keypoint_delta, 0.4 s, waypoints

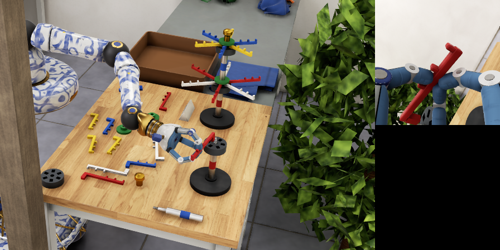R 109 936 1285, 86 10 -50, -7 99 9, 6, tips 0 -14 132, 6 7 130, -6 7 130. Base. Camera 1132, 4 55 84, 100 -7 0

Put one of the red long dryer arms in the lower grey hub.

R498500520482508475482497473t500512492i491491490m510491491 B500500500
